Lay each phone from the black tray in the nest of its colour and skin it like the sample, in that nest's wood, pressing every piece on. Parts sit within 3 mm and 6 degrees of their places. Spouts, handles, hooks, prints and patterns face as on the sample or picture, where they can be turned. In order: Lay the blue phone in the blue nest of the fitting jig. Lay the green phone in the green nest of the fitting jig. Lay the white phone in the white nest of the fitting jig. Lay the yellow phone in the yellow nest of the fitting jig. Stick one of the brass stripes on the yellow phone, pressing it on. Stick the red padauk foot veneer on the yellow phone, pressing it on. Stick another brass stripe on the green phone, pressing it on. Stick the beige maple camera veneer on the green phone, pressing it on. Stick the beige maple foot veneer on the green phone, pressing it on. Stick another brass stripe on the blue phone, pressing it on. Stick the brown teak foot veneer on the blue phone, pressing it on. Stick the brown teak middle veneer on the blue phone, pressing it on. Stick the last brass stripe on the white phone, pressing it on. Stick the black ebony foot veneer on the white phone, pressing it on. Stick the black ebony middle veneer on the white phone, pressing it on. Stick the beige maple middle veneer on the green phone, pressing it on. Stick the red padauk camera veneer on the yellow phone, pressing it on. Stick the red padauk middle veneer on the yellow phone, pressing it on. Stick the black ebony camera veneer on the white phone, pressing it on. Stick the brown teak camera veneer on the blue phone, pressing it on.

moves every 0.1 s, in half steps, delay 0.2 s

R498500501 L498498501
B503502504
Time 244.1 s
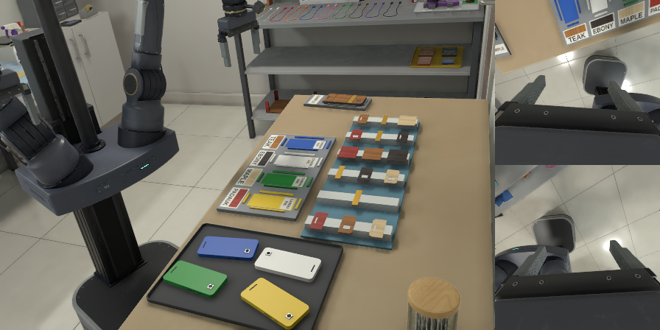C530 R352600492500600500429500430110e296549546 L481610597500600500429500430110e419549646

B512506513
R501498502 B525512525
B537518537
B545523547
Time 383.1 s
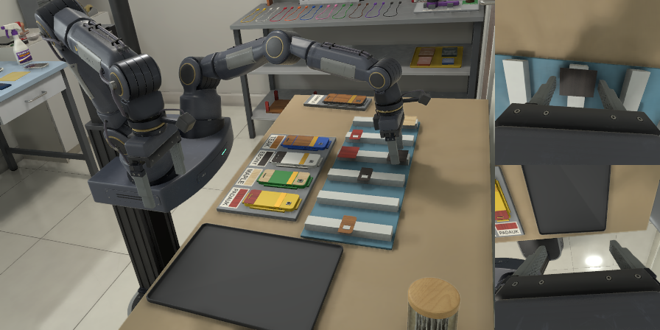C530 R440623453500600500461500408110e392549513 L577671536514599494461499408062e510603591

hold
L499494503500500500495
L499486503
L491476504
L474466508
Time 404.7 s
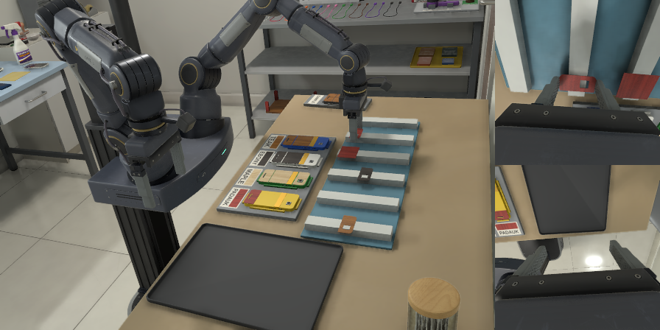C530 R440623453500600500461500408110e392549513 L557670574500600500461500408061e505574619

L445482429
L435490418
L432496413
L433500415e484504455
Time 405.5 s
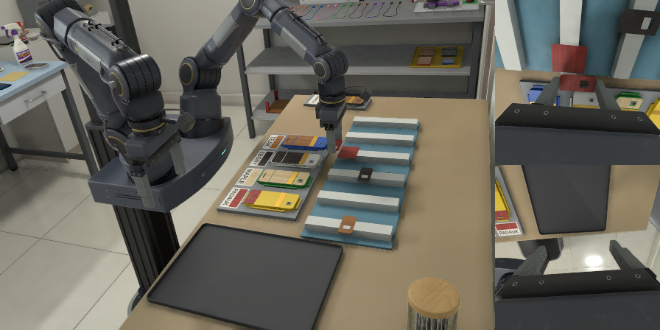C530 R440623453500600500461500408110e393548513 L534664543500600501461500408061e496571601

L432498413497498499500
L434498417
L434500417
L434502417
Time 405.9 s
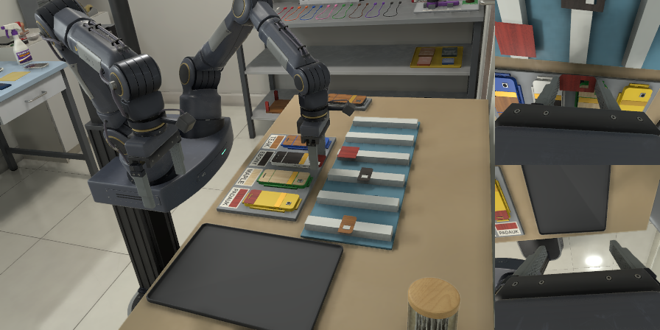C530 R440623453500600500461500408110e392548513 L520664524500600500462500408061e489574589

L435504418
L444510432
L455516444
L473520467
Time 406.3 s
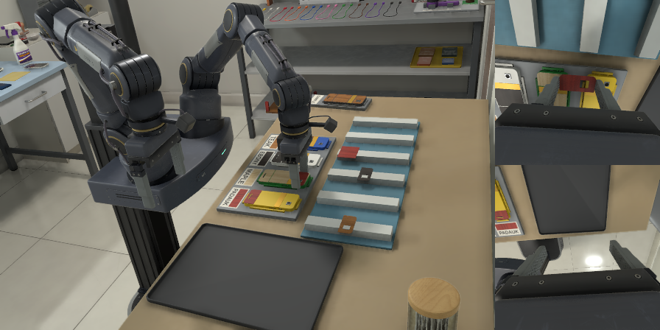C530 R440623453500600500461500408110e392548513 L506665507500600500462500408061e483581576

L485520486
L496512498
hold
hold
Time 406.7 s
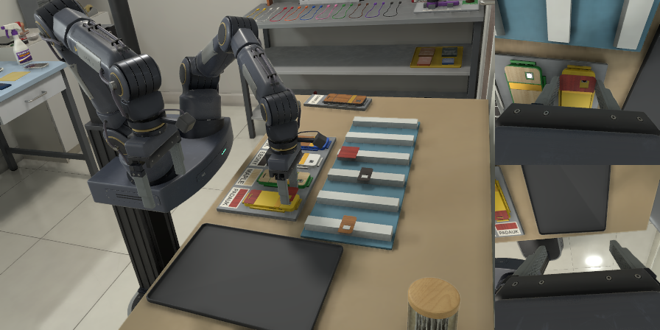C530 R440623453500600500461500408110e392548513 L501669500500600500462500408061e481585572

hold
L499504503500502500500
L499510503
L499512503
L499508503
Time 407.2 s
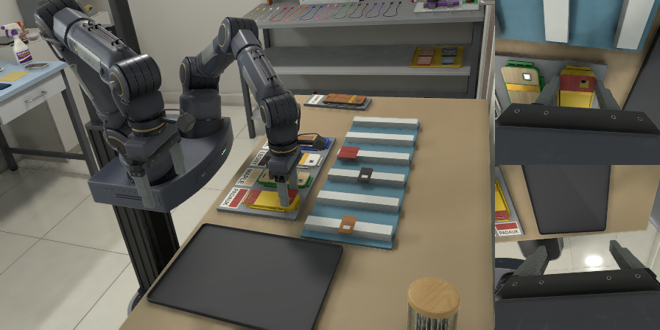C530 R440623453500600500461500408110e392548513 L501670500500600500461500408061e481586572

L499504503
L499502503500500500510
L499500503500500500506
hold
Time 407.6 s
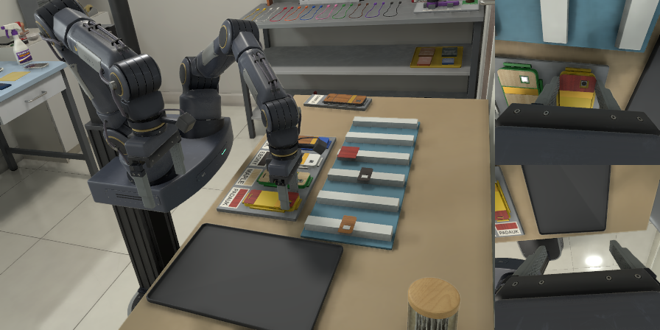C530 R440623453500600500461500408110e392548513 L501672500500600500461500408061e481586571

hold
hold
hold
hold
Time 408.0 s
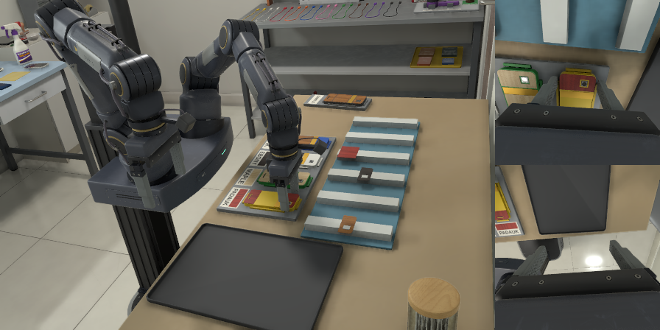C530 R440623453500600500461500408110e392548513 L501672500500600500461500408067e481586571

L499490503
L499482503500500500472
hold
hold
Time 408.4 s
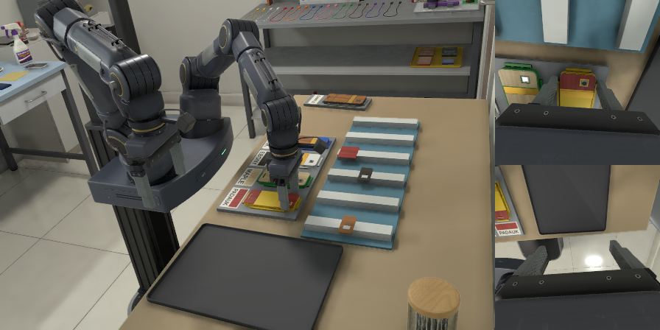C530 R440623453500600500461500408110e392548513 L501671500500600500461500408061e481586572

L498498501
hold
L499504503
L499510503
L499510503
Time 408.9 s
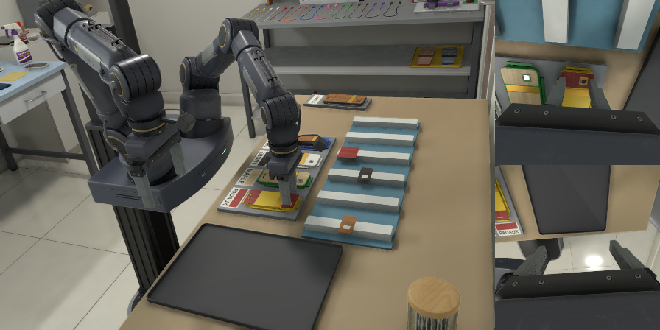C530 R440623453500600500461500408110e392548513 L501670500500600500461500408039e481586572

L499506503
L498504504
hold
L498506504
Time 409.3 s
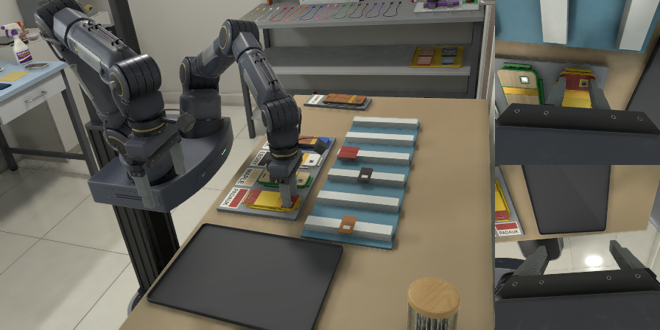C530 R440623453500600500461500408110e392548513 L501672500500600500461500408039e481586571

hold
L499508503
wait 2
L498494504
L501480504
L509462513
L521454527500500500534
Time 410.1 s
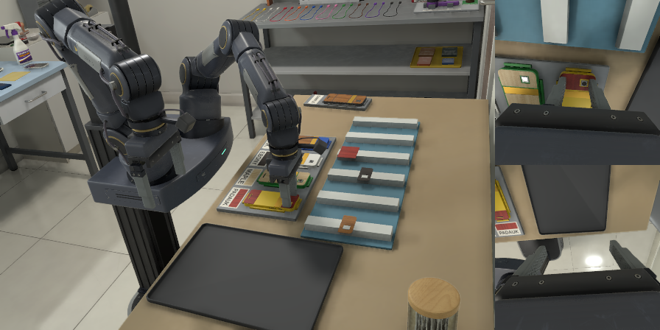C530 R440624453500600500461500408110e393548513 L501671500500600500461500408039e481586571

L542460549
L559476569
L571488580
L570496578
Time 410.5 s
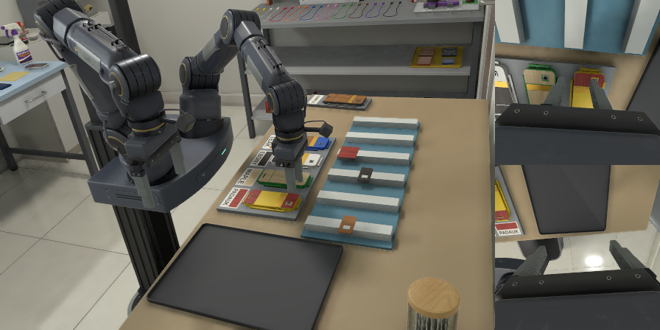C530 R440623453500600500461500408110e392548513 L508664507500600500461500408050e483581576

L571498580
L571498580e537488555
L571498580e537492555
L567498578
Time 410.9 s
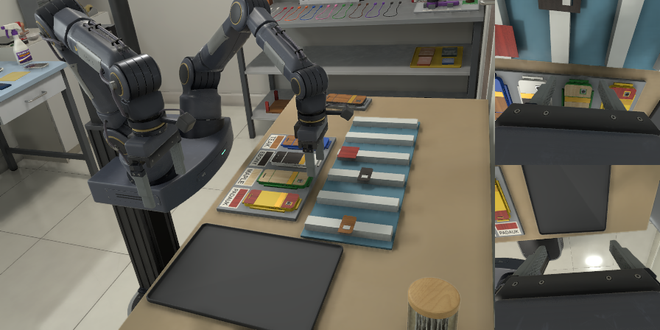C530 R440623453500600500461500408110e392548513 L525663525500600500461500408073e492575591

L568500579
L566502576
L559506566
L546510554
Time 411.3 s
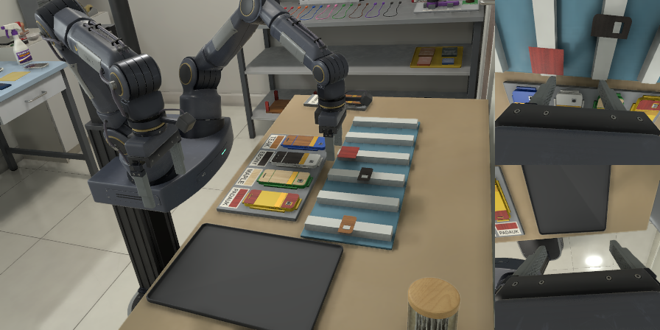C530 R440623453500600500461500408110e392548513 L537663540500600500461500408073e497574599

L528514534
L515514519
hold
L499502503
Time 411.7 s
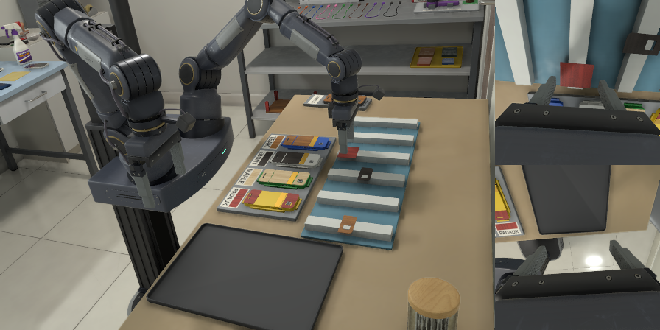C530 R440623453500600500461500408110e392548513 L546666549500600500461500408073e501575605

hold
hold
L500510500
L500520500
L500522500
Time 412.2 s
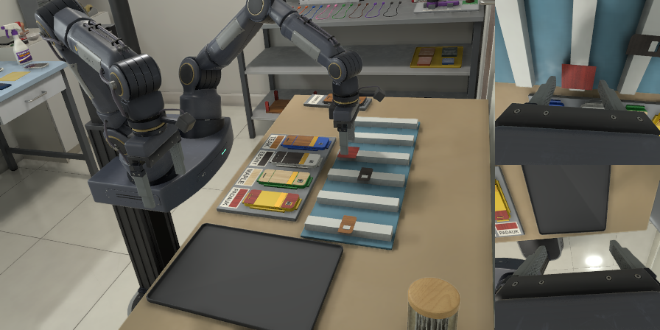C530 R440623453500600500461500408110e392548513 L546667549500600500461500408073e502576605

L499516503499498498500
L499510503
L499506503
hold
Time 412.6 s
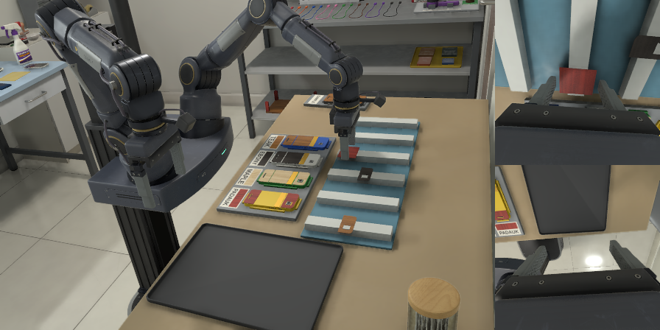C530 R440623453500600500461500408110e392548513 L547671549500600500461500408073e502577604

hold
L499498503500500500484
hold
hold
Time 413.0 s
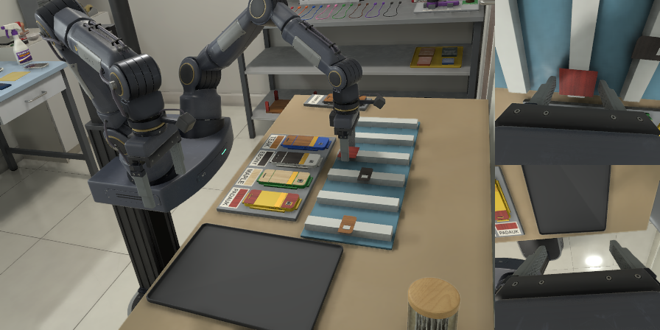C530 R440623453500600500461500408110e392548513 L547672549500600500462500408073e503577604

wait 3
L498498501500500500495
L498490501
L496480501
L486470493
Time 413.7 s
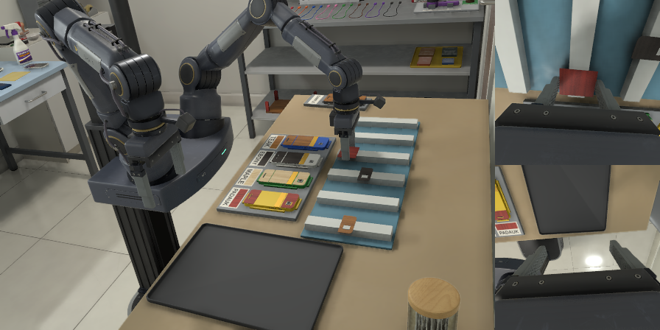C530 R440623453500600500461500408110e392548513 L547671549500600500462500408061e502577604

L470466481
L444470460
L421482444
L409492436
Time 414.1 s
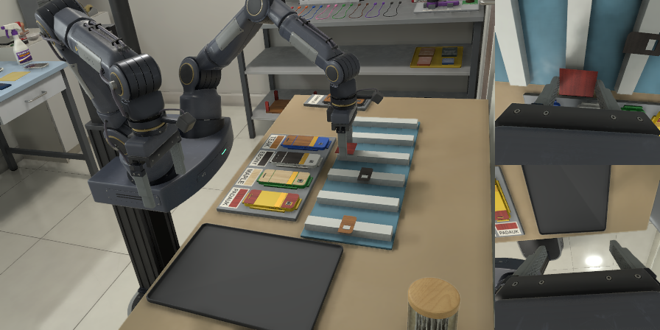C530 R440623453500600500461500408110e392548513 L543666546501600500462500408061e499573603

L406496436
L407498437
L407498435
L407498435
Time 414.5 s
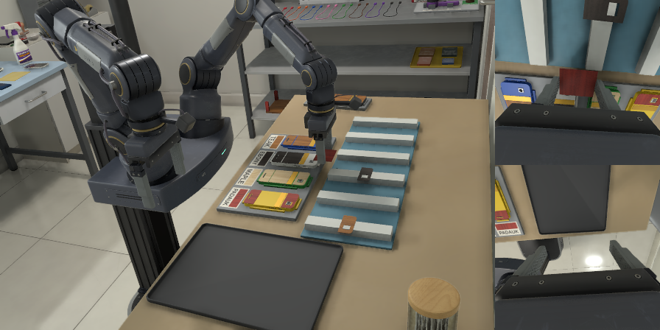C530 R440623453500600500461500408110e392548513 L524664532501600500462500408061e491571594

L406500433
L409500436
L410502438
L421508444
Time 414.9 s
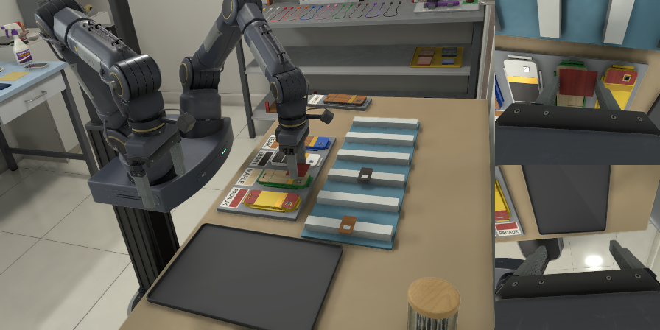C530 R440623453500600500461500408110e393548513 L504664518501600500462500408061e482572584

L434518456
L459522472498500501500
L479520487
L494512499
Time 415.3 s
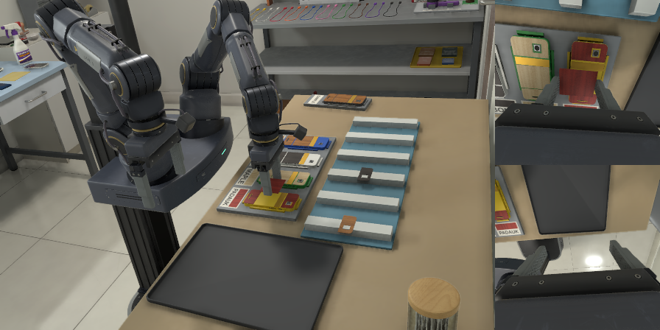C530 R440623453500600500461500408110e392548513 L489667507500600500462501408061e475576576

hold
hold
hold
L499504503e507506500
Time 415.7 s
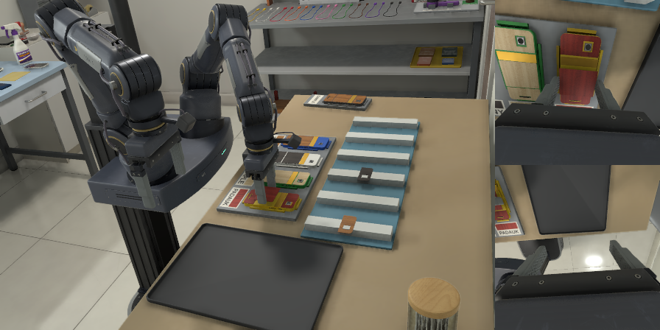C530 R440623453500600500461500408110e392548513 L487669506500600500462500408061e475576576

L499510503
L499512503
L499508503
L499504503
L499502503500500500510
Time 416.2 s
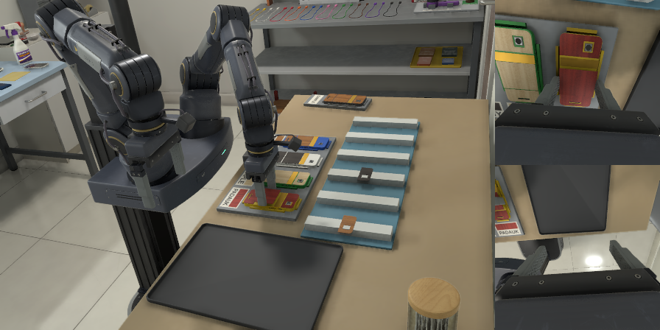C530 R440623453500600500461500408110e392549513 L487672506500600500462500408061e476578575

L499500503500500500506
hold
hold
hold
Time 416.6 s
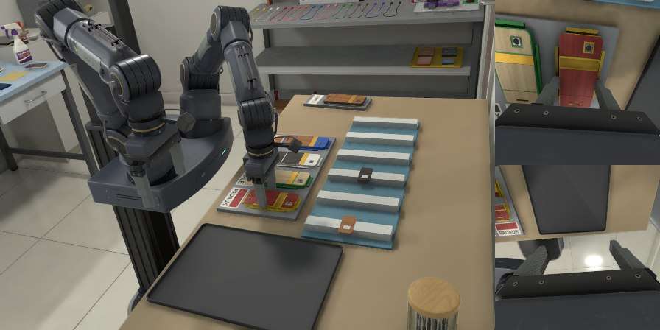C530 R440623453500600500461500408110e392549513 L487672506500600500462500408061e476578575

hold
hold
L499490503
L499482503500500500472
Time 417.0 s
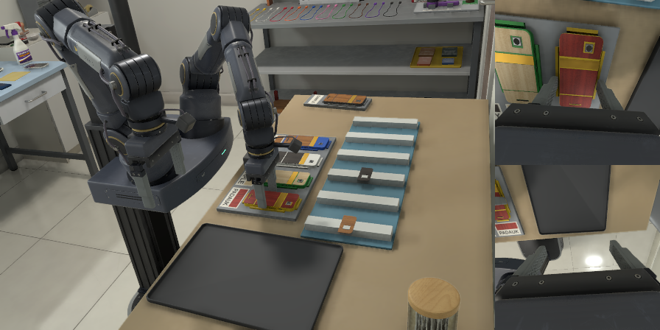C530 R440623453500600500461500408110e392549513 L487672506500600500462500408067e476578575

hold
L498494501
hold
hold
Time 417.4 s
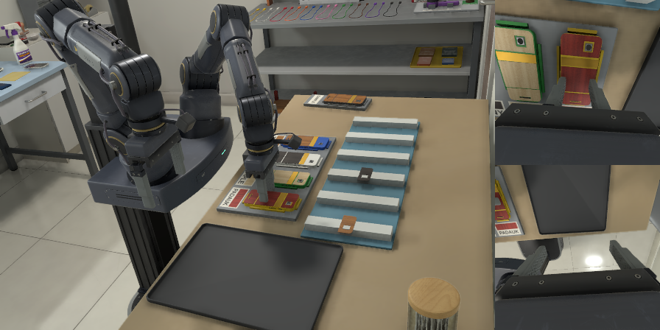C530 R440623453500600500461500408110e392549513 L487670506500600500462500408039e476577576

L499506503
L499510503
L499510503
L499504503
L499502503
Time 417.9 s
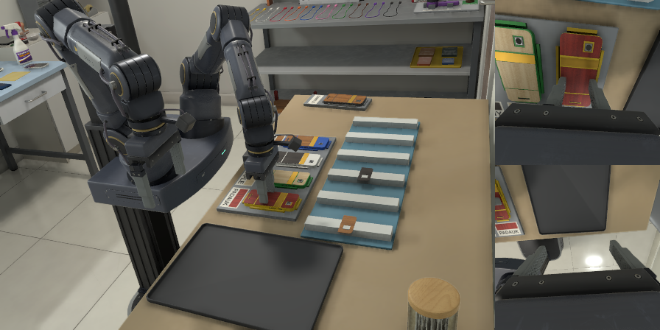C530 R440623453500600500461500408110e392549513 L487672506500600500462500408039e476578575

L499504503
L499506503
L499508503
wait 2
L499494503
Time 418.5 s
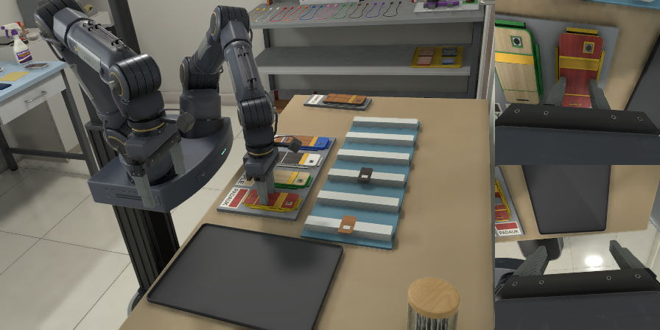C530 R440623453500600500461500408110e393549513 L487672506500600500462500408039e476578575

L499478503
L499452503
R501496504500500500463 L498428501499500498540
R509498510 L499408506500500500540
R524502518 L501396512500500500540
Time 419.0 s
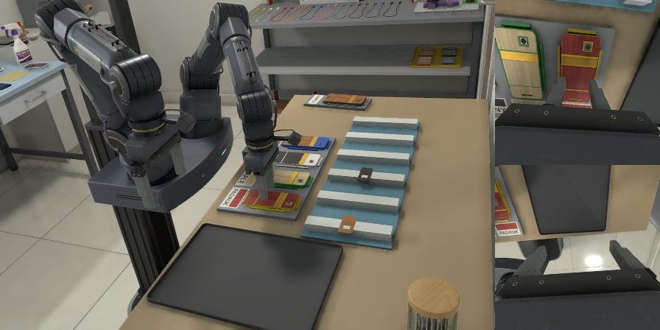C530 R440623453500600500461500408110e393549513 L487663506500600500462500408039e475574577

R548506532 L505390528500500500540
R570510547 L509402549500500500540
R587512554 L518422573500500500540
R596514560 L521440592500500500540
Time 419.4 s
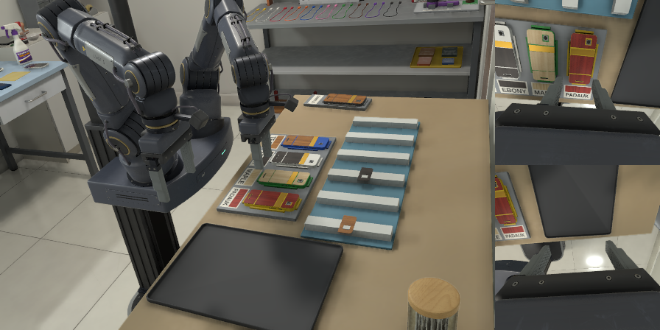C530 R450625458500600500461500408082e395549512 L488642511500600500462500408065e473565586

R597514562 L522464604500500500531
R597514562 L525480609
R599514561 L527486612
R598514559 L526488610
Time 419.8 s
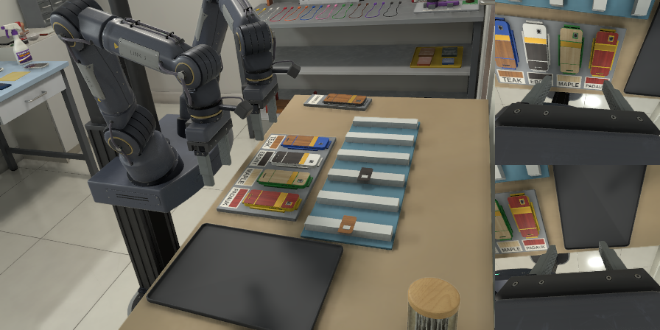C530 R470628471500600500461500408073e405550509 L494633531500600499462499408103e474555606

R596514560 L525490611
R596512560 L526490613
R599512561 L526490613
R598514559 L525490611
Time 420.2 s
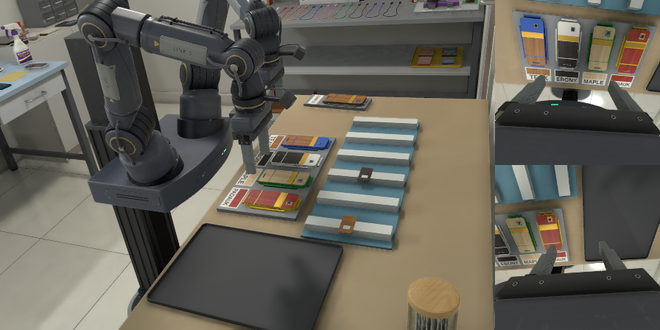C530 R489631481500600500461500408073e416551509 L499632552500600499462499408110e473550620

R596514560 L525490611
R599514561 L526488613
R599514561 L526488610
R599516561 L525488611
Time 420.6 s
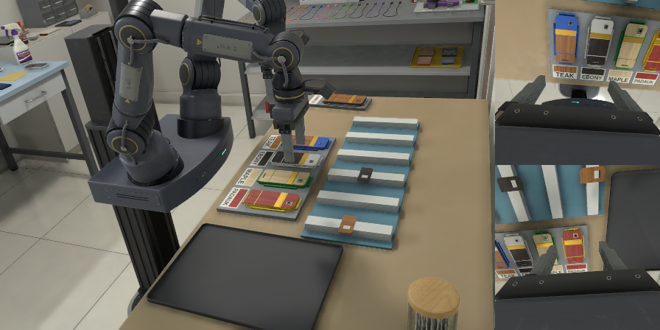C530 R509634494499600500461500408073e433556510 L504630575500600499461499408110e468548639

R595518559 L523490610
R594524557 L525490611
R590536555 L526490610
R586552553 L526488610
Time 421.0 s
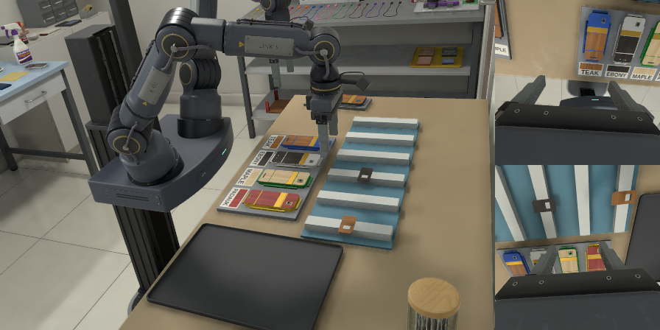C530 R533639508499600500461500408073e456568517 L511628601500600499461499408110e458548656

R574572544 L526490610
R558586536 L525490609
R536590521 L525488611
R516578509 L523488605
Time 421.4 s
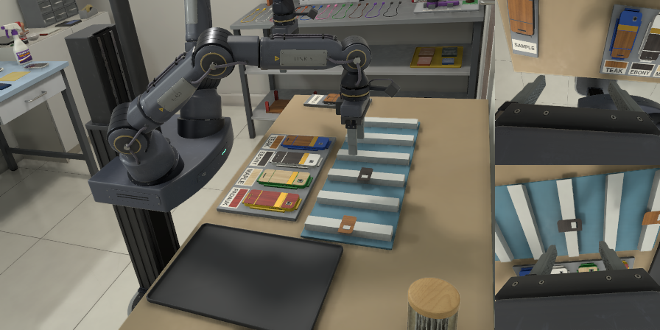C530 R548650516499600500461500408073e469580522 L516626621500600499461499408110e452549662

R503556501 L519490593
R499534498 L515492576
R499516498 L511494553
L506496534
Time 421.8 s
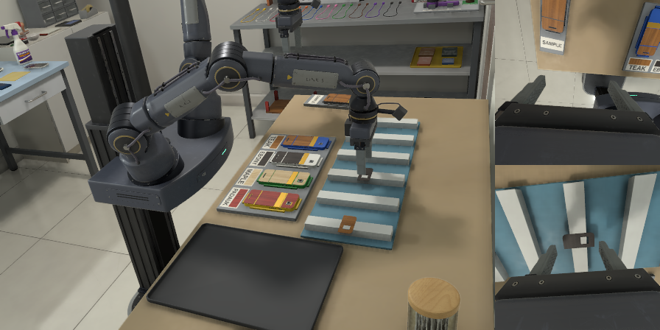C530 R551666519500600500461500408073e475589523 L521624644500600499461499408110e446549664

L503496515
hold
hold
hold
